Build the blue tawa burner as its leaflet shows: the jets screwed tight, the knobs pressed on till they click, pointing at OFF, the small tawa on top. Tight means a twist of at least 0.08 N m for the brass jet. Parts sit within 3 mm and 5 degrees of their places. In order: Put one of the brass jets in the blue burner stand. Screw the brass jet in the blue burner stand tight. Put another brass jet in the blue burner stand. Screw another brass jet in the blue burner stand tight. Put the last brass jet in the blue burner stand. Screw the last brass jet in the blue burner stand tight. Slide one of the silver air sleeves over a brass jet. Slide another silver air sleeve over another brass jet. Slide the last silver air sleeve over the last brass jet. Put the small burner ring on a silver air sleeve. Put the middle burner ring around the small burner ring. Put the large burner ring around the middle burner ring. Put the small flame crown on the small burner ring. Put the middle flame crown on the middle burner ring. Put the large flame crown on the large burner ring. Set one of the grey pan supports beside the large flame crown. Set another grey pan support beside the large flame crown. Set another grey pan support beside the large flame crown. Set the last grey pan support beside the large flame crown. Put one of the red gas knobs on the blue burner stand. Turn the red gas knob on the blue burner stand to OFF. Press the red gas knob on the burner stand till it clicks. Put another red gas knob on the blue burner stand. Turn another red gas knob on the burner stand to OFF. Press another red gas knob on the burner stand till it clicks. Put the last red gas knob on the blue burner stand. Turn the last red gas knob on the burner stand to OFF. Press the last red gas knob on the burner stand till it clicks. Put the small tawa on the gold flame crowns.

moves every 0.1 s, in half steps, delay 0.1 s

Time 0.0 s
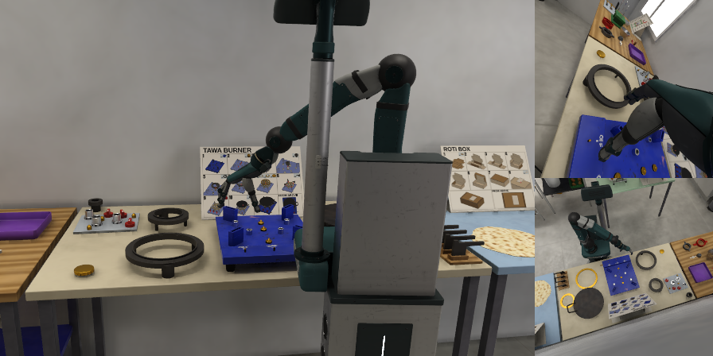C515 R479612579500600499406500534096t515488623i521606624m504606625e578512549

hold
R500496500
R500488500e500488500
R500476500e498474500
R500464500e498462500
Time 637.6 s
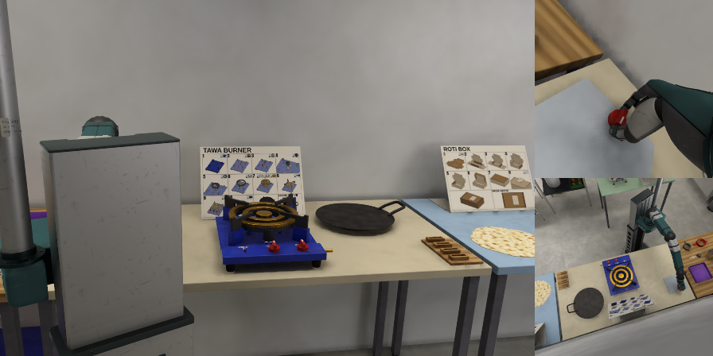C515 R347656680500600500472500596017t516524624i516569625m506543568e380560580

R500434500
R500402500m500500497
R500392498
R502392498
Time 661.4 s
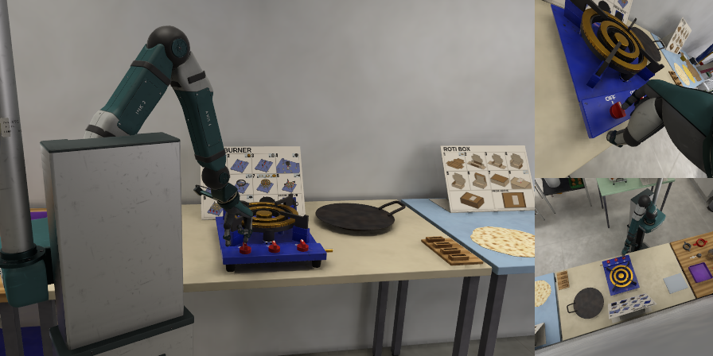C515 R479636574492599493573511568033t515514624i516580625m507543574e440500532

R457430528499498510500
R435452543498498516500
R424470554496500520500
R417478558496500520500
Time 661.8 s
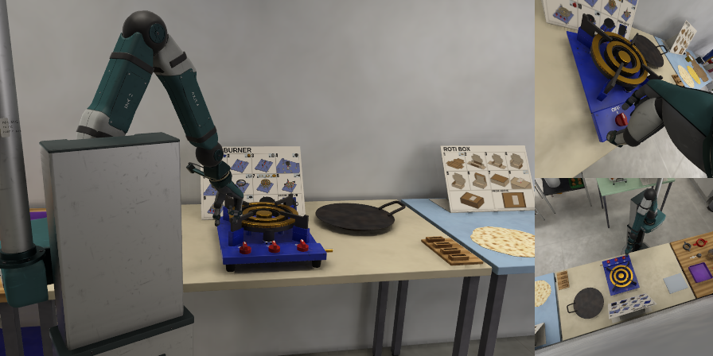C515 R468623580484598492571517569033t515514624i515580625m507543574e429493526

R415482559494498517500
R413482561494500517500
R413484561492500517500
R411484561490500515500
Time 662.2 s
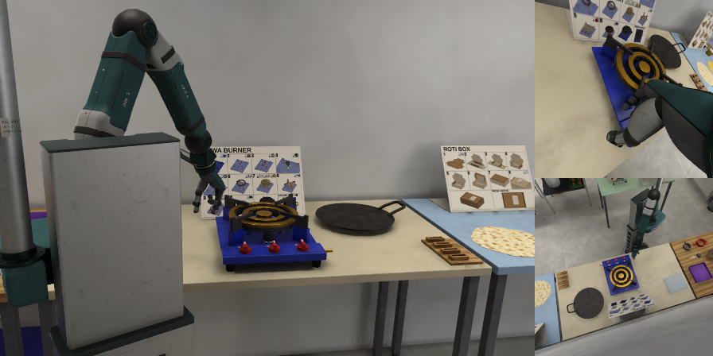C515 R449618593470595487567531568033t515514624i515580625m507543574e421492529

R409482561490500515500
R411482561491502513500
R411484559489504513500
R411484559487504511500
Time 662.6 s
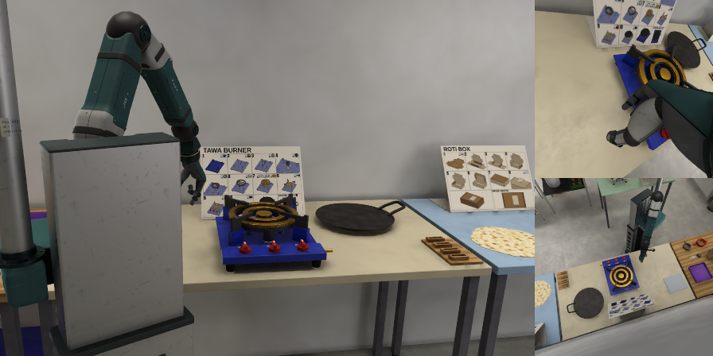C515 R431614605461590480564542564033t515514624i515580625m507543574e416493535

R411482559487504509500
R411482559487504509500
R411484557487504507500
R411484557487506505500
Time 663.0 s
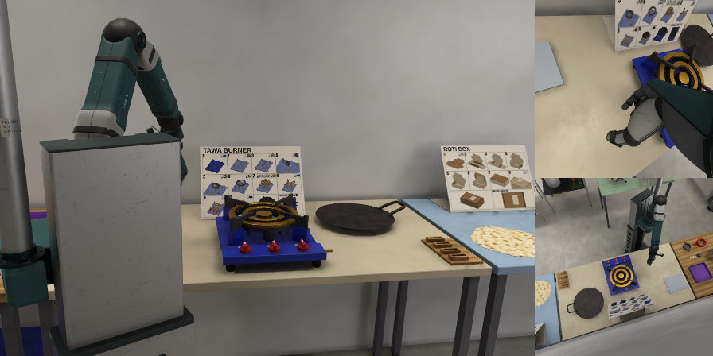C515 R412610617455585472563552557033t515514624i515580625m507543574e410497543

R413482557485508504500
R418482556486508502500
R426486548488508501500
R442488538492506501500
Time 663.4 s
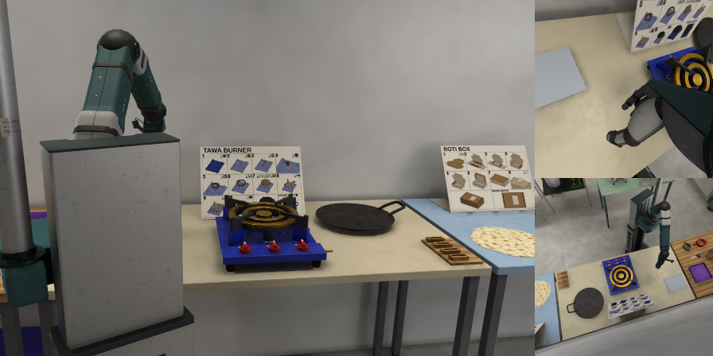C515 R395606629451581466565559548033t515514624i515580625m507543574e404504552

R468492521496504500500
hold
R500500500500500500500
hold
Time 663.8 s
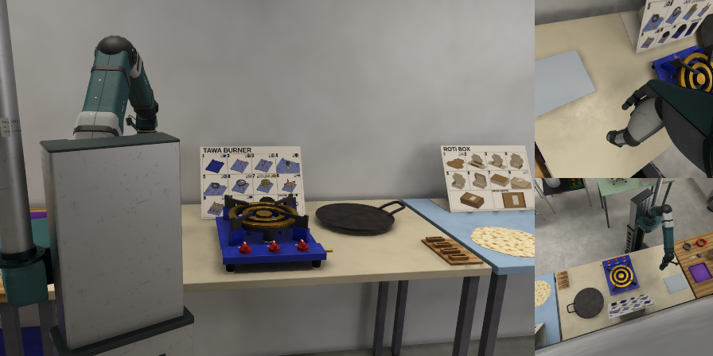C515 R390605631451580466566560545033t515514624i515580625m507543574e402506554

hold
B498500505
B495500513
B491500522
B487500529
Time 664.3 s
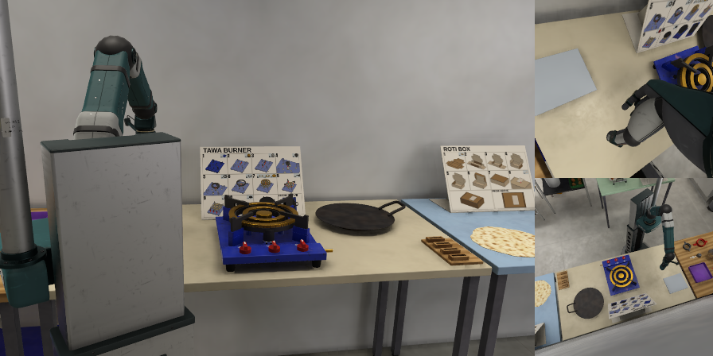C515 R388606630452580464564560547033t515514624i515580625m507543574e401506552

B484499537
R500498498 B481499545
B477499552
R498500498 B474499558
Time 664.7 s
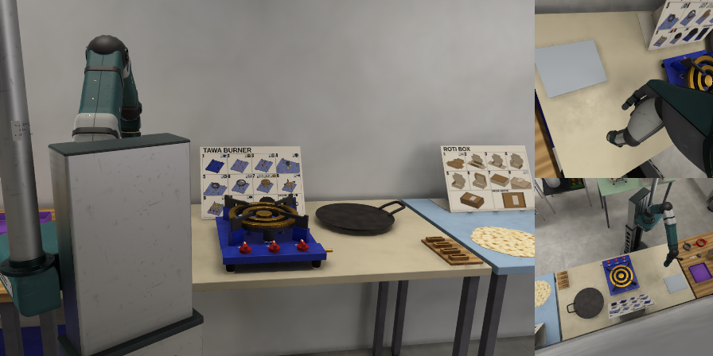C515 R377606622455580460559560553033t515514624i515580625m507543574e398506547

B472498565
B471498570
B469498573
B467498577
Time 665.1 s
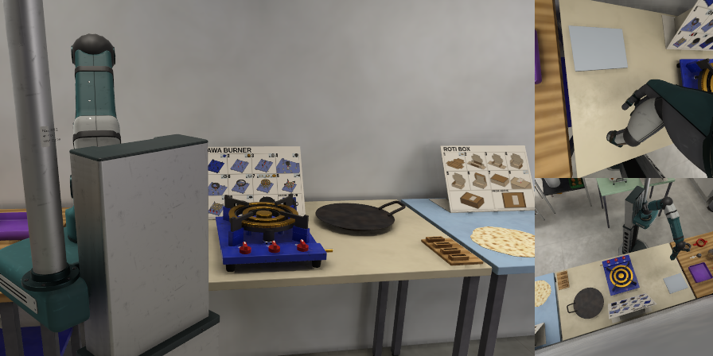C515 R357606600465580451546560565033t515514624i515580625m507543574e394505530

B465497580
R500498500 B464497582
R498500500 B464497583
B465497582
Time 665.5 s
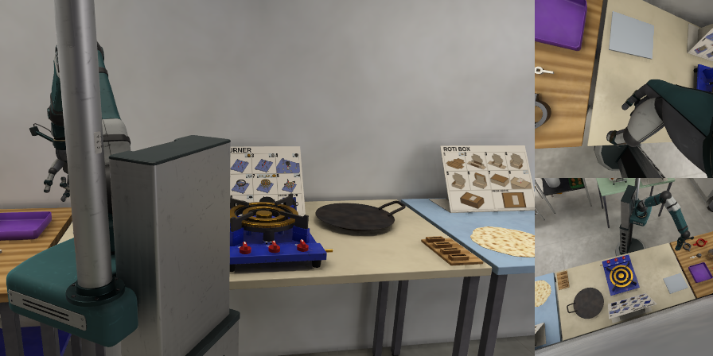C515 R341605572478580444529560574033t515514624i515580625m507543574e394506512

B465497581
B465497579
B466497577
B468497574
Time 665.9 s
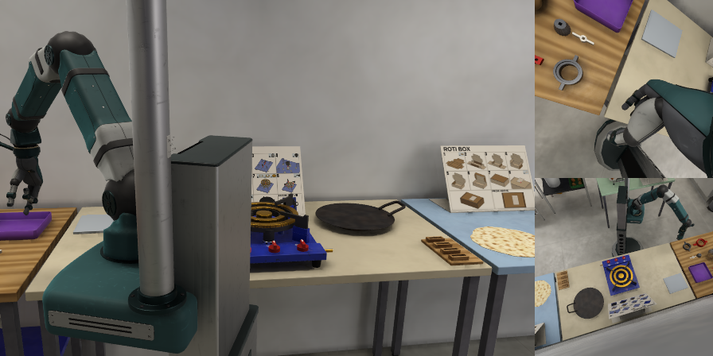C515 R332606540493580440510560579033t515514624i515580625m507543574e398506496

R500500502 B470498570
B471498565
B474498561
B477498555
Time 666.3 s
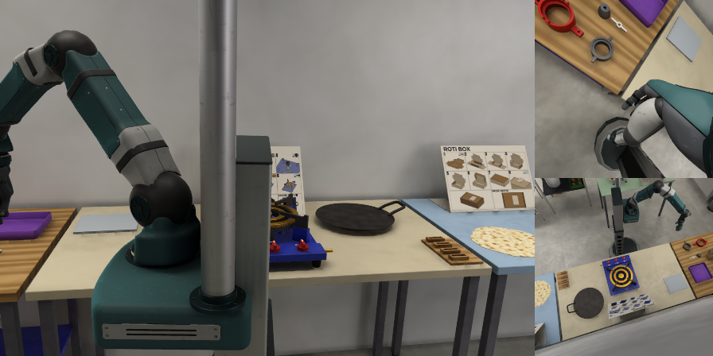C515 R331606516504580440495560580033t515514624i515580625m507543574e403506486

B480498547
R500500502 B482499539
B486499532
R500500502 B490499525
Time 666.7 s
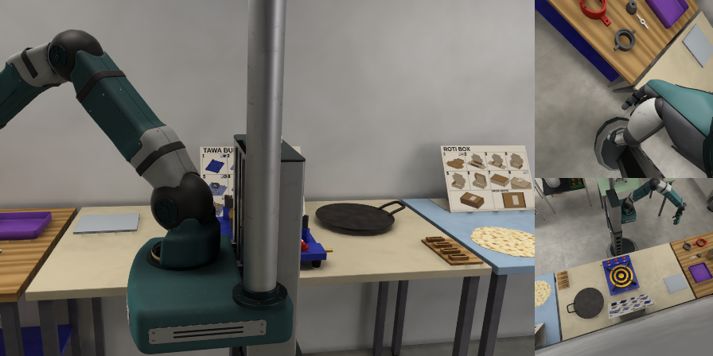C515 R334605495513580441483560578033t515514624i515580625m507543574e410505476

R498502502 B493499518
B497499509
B497499503
B493499501
